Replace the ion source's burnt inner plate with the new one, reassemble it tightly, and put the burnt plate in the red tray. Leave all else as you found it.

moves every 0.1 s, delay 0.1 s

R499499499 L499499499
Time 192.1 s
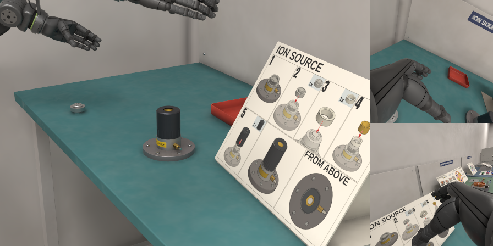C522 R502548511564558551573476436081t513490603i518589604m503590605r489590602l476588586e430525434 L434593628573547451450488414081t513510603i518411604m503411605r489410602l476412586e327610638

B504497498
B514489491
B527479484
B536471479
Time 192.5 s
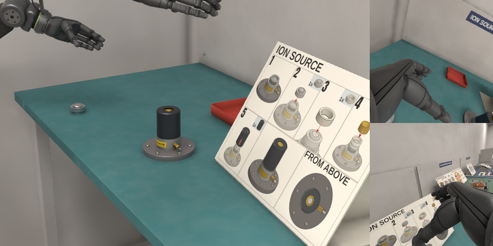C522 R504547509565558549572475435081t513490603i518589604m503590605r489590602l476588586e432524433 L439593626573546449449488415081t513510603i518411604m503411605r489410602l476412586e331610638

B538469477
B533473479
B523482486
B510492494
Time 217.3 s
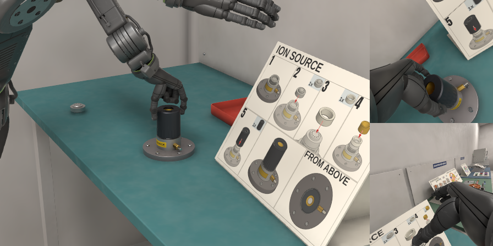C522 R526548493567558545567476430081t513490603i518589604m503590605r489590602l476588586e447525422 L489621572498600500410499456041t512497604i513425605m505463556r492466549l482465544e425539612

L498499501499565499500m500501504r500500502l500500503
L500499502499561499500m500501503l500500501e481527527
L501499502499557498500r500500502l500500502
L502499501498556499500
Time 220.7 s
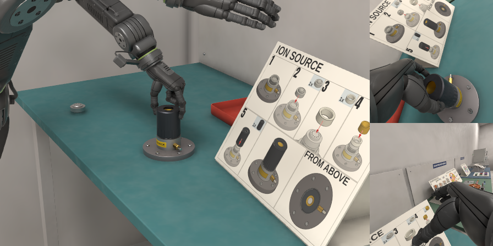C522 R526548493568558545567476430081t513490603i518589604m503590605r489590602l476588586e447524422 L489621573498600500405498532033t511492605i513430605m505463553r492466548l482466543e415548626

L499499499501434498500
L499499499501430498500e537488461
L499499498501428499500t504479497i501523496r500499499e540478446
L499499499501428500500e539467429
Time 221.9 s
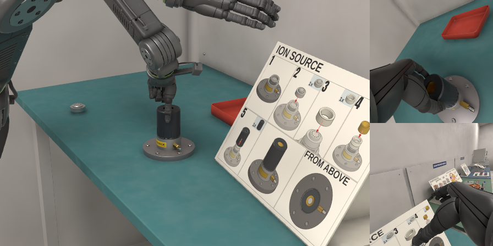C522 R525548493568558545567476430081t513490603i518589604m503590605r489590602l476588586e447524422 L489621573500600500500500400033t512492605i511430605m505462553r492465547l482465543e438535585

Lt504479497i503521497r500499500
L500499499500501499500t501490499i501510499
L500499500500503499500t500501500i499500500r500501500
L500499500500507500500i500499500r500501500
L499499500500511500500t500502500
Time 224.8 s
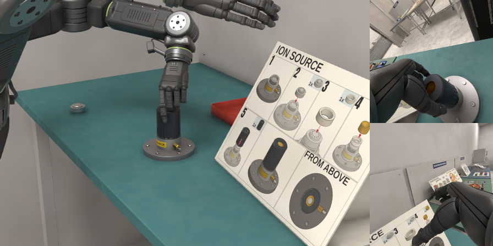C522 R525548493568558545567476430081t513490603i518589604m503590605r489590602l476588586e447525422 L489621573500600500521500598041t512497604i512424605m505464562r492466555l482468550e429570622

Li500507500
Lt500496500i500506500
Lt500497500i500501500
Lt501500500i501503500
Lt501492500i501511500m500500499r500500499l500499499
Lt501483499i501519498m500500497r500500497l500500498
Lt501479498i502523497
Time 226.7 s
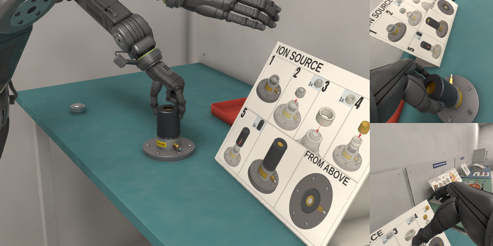C522 R526548493568558545567476430081t513490603i518589604m503590605r489590602l476588586e447525422 L489621573499600500404499528033t511492605i513430605m505463553r492465548l482466544e415548626

L499499499501430499500e536491465
L499499499501428499500e541483451
L499500499501428500500e540470433
L499500499502427500500e536467423
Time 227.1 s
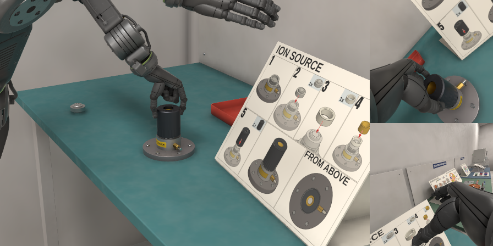C522 R525548493568558545567476430081t513490603i518589604m503590605r489590602l476588586e447525422 L489621573499600499412499453033t512492605i513431605m505463553r491464548l482465543e425545616

L499499499502427501500e531473421
L498499499502430501500e526482424
L499499499501448500500e517490444
Lt505478497r500499499
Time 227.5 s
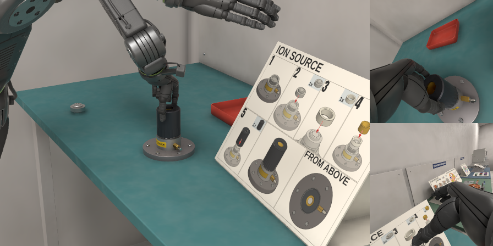C522 R525548493568558545567476430081t513490603i518589604m503590605r489590602l476588586e447524422 L489621573500600500475499403033t511492605i513431605m505463553r491464547l482465543e435535592

L499499499500489500500
hold
hold
hold
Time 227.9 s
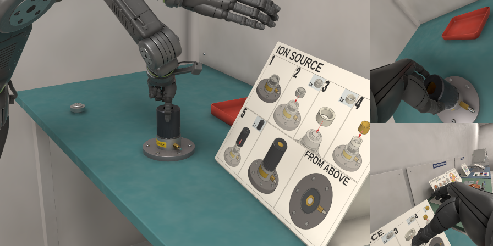C522 R525548493568558545567476430081t513490603i518589604m503590605r489590602l476588586e447524422 L489621573500600500500500400033t511492605i512431605m505463553r491464547l482465543e437534584

L499500499500502500500t502488499i501513499
L499500499500504500500t500499500i500501500
L499500499500508500500t500501500i500499500
L499500499499516501500t500501500i500499500
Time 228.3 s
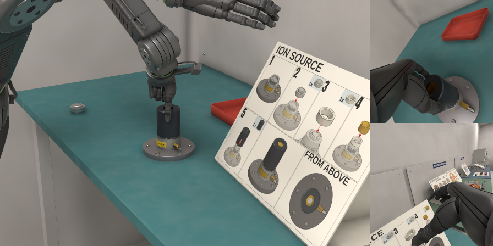C522 R526548493568558545567476430081t513490603i518589604m503590605r489590602l476588586e447524422 L489621573501600501498501400035t511493605i512429605m505463553r491464547l482465543e437534584

L499500500499533501500t500502500i501499500
L498500500500550501500t500503500i501499500e483496537
L498499500500562500500t500504500i501497500e477504554
L497499500499567500500t500502500i500497500m500500501r500501501l500500501e473518571
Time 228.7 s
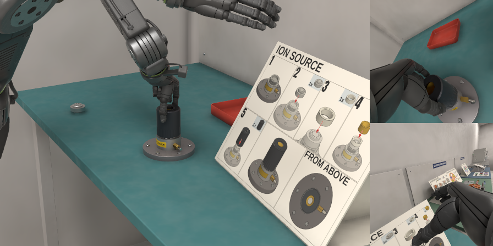C522 R526548493567558545567476430081t513490603i518589604m503590605r489590602l476588586e447524422 L490621573499600500459500409038t511496605i513427605m505463553r491464547l482465543e434532589

L498499500499569499500t501501500m500501505l501502502e469529576
L498499500499569499500t501500500m500501506r500502505l500502504e465535573
L499499501500569499500m500501506r500501503l500501503e464534562
L498499501500569499500m500500504r500501506e466535551
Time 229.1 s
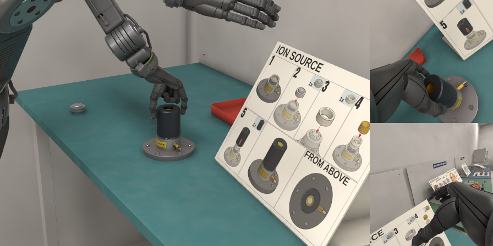C522 R526548493567558545567476430081t513490603i518589604m503590605r489590602l476588586e447524422 L489621572499600500406499465041t512498605i512425605m505464558r492466550l482467546e425539612

L498499502499566499500m500500503l501500501
L499500502499562499500l501500501e481527527
L501499502498559499500l500500501
L502498501498558499500r500500501l500500501
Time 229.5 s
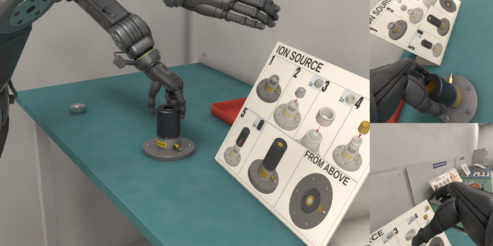C522 R525548493568558545567476430081t513490603i518589604m503590605r489590602l476588586e447525422 L489621572498600502408498539041t512498605i512425605m505464562r492466555l482467547e415548626

L501498501498559499500l500500501
L499499500498562500500l500500501
L499500499498566500500l500500501
L499500499498569500500l500500501e537532478
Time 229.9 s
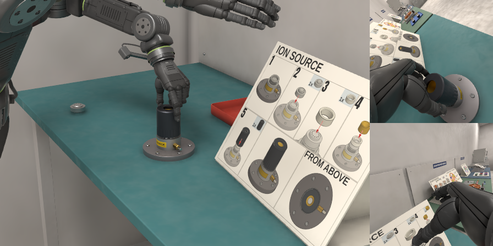C522 R525548493568558545567476430081t513490603i518589604m503590605r489590602l476588586e447524422 L489621573500600502454498589041t512497605i512424605m505464562r492466555l482467549e416563630

L499499498497563501500l501500501e539517471
L498498498498543501500
L498498498
hold
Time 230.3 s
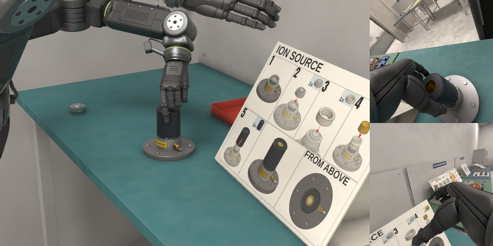C522 R526548493568558545567476430081t513490603i518589604m503590605r489590602l476588586e447524422 L490621573500600500517500599041t512497605i512424605m505464562r492466556l482467550e427571623

hold
hold
L499500500500500500500i500501500
Lt500496500i500505500
hold
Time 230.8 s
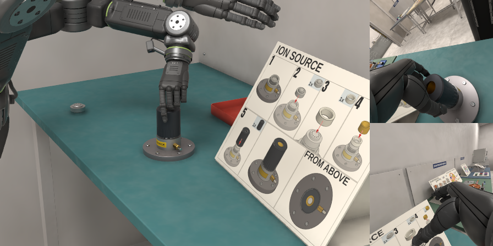C522 R525548493568558545567476430081t513490603i518589604m503590605r489590602l476588586e447524422 L489621573500600500520500598041t512497605i512425605m505464562r492466556l482467550e429571622

Lt500496500i500505500
Lt500497500i501500500
Lt500499500i500503500
Lt501491500i501511500m500500499r500500498l500500499
Lt501483499i501520498m500500497l500500498
Lt502479498i502522497r500500497
L499499501500484500500t502478497i502523496m500500497l501500498
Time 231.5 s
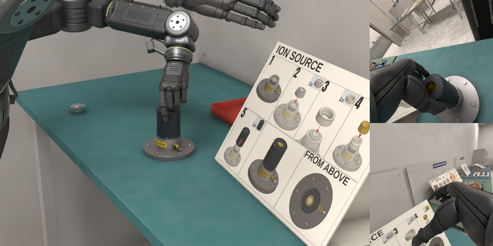C522 R526548493568558545567476430081t513490603i518589604m503590605r489590602l476588586e447524422 L489621572500600500520500598034t512493605i512430605m505464561r492466554l482467549e429571622

L499499501500461500500m500500497r500500498l501500498e476489519
L499499501500441500500r500500498
L498499501500431499500m500500497r500500498l500500498
L498499501499432499500e470459511
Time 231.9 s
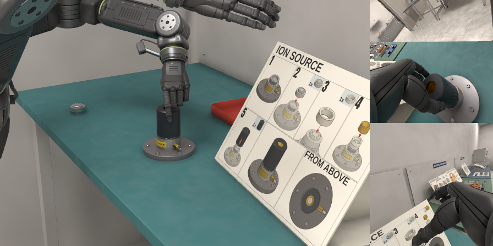C522 R525548493568558545567476430081t513490603i518589604m503590605r489590602l476588586e447525422 L490621573499600502476498597033t512492605i512430605m505464557r492467551l483467546e420565628

L498499500499438499500m500500497r500500498l500500498
L498499500498443499500
L498499499499447499500e498457484
L498499499499448499500m500499499r500499498l500499499e503480489
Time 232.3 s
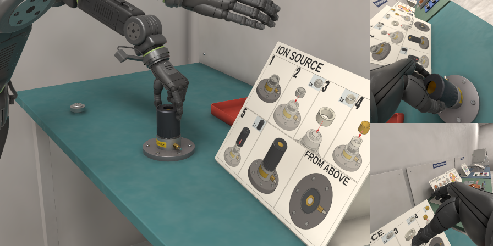C522 R525548493568558545567476430081t513490603i518589604m503590605r489590602l476588586e447525422 L489621573499600501422498563033t512492605i512430605m505464554r492467550l482467544e415552628

L498499499500447499500
L499499500500440498500
L499499500500434498500
L499499499501429498500e538488460
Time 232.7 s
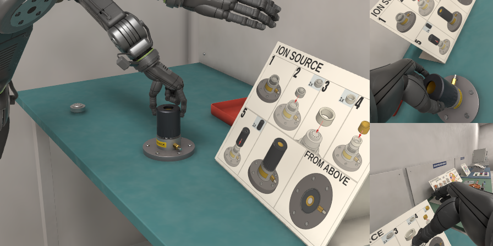C522 R526548493568558545567476430081t513490603i518589604m503590605r489590602l476588586e447525422 L489621573498600500400498506033t511492605i512429605m505463553r492466548l482466543e417547624

L499499498501428499500e541477444
L499499499501427500500e539466427
L500499499502427500500e535471424
L499499499502427500500e530477421
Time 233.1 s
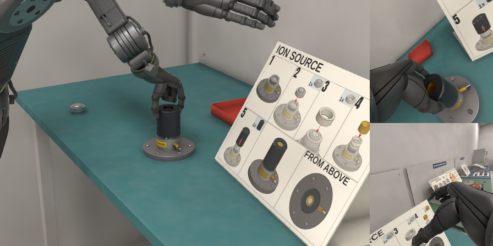C522 R525548493568558545567476430081t513490603i518589604m503590605r489590602l476588586e447524422 L489621573499600498427499431033t511492604i512430605m505463553r492466548l482466543e429541608

L499498499502434500500e523488432
L499495499501455500500
L500494499
hold
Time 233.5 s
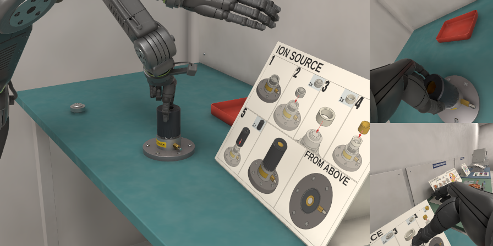C522 R526548493568558545567476430081t513490603i518589604m503590605r489590602l476588586e447525422 L489621573500600500494500400033t512492605i512430605m505463553r492466548l482466543e437535586

hold
L498497500
hold
hold
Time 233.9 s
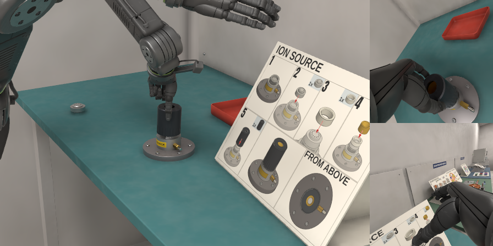C522 R526548493568558545567476430081t513490603i518589604m503590605r489590602l476588586e447525422 L489620572500600500500500400033t513492605i512430605m505463553r492466548l482466543e437535585

L497491501499503497500
L495484502499506494500
L495474502499513495500e480478509
L496467502499518497500
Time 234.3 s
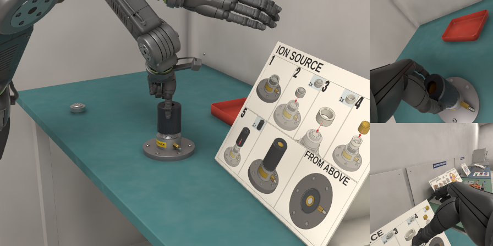C522 R526548493568558545567476430081t513490603i518589604m503590605r489590602l476588586e447525422 L489617573503600499496499400033t513492605i512430605m505463553r492466548l482466543e434531587

L498463501499521499500
L499465501500520500500
L499475501500514500500
hold
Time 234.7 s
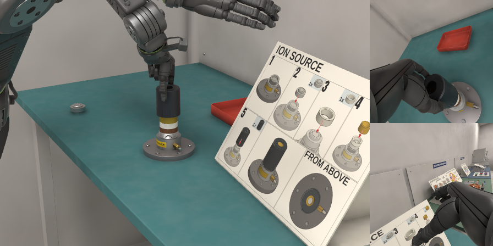C522 R526548493568558545567476430081t513490603i518589604m503590605r489590602l476588586e447525422 L489607573504600498476499403033t513492605i512430605m505463553r492466548l482466543e428525590

L499494501500503500500
hold
hold
L498499500
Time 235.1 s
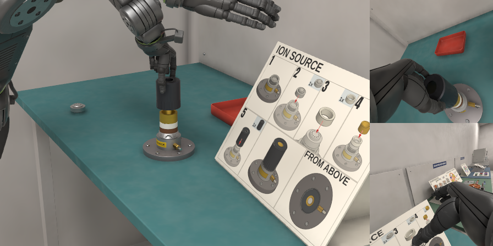C522 R526548493568558545567476430081t513490603i518589604m503590605r489590602l476588586e447525422 L489604573504600498469499405033t513492605i512430605m505463553r492466548l482466543e426524592

L498490500
L498473500
L499458498500501500500e485486499
L498451495500503500500e480480491
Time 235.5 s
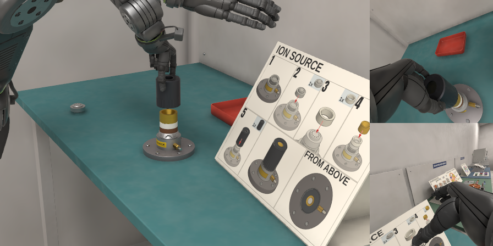C522 R526548493568558545567476430081t513490603i518589604m503590605r489590602l476588586e447525422 L489601573504600498469499405033t513492605i512430605m505463553r492466548l482466543e425523592

L498461490500509500500e482481488
L499480486500515500500e488488492
L500499482500521500500e497499503
L500513480500523500500e504506509
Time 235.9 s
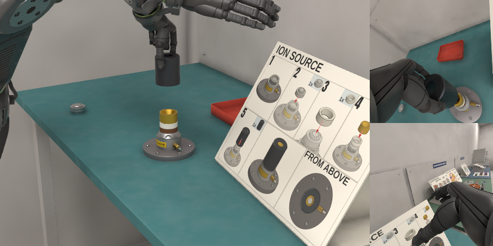C522 R525548493568558545567476430081t513490603i518589604m503590605r489590602l476588586e447525422 L489588570504600497461499408033t513492605i512430605m505463553r492466548l482466543e418517589

L500519479500524500500e507508509
L499521478500524500500e507508506
L499521477500525499500t500479497r500499499l500499500e509511509
L498521477500525500500e513519516
